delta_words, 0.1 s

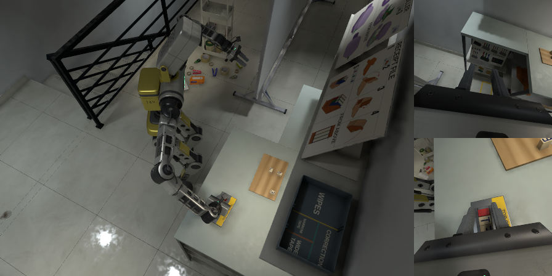R 46 1391 481, 37 70 61, 86 0 -52, 36. L 199 1208 1285, 76 58 -30, -37 0 -93, 36. Base. Camera 1439, -3 85 52, 100 3 0

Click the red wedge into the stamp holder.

R left 2 up 27 near 3 open 6 L right 0
